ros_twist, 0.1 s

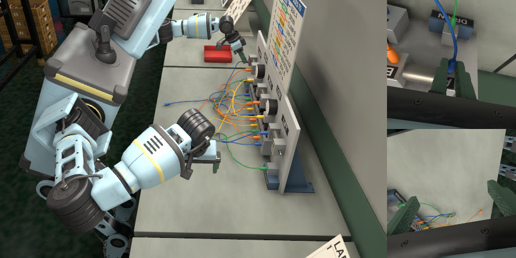R 405 -342 241, 0 33 -94, -100 1 0, 110. L 665 525 169, 51 -1 -86, 2 100 0, 13. Base. Camera 387 -1042 912, 2 80 -60, 100 0 2

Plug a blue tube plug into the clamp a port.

right_twist: {linear: {x: 0.000, y: 0.000, z: 0.000}, angular: {x: 0.00, y: 0.00, z: 0.00}}
right_gripper: {position: 0.110}
left_twist: {linear: {x: 0.014, y: -0.001, z: 0.001}, angular: {x: 0.00, y: 0.00, z: 0.00}}
left_gripper: {position: 0.000}
cmd_vel: {linear: {x: 0.000, y: 0.000}, angular: {z: 0.00}}
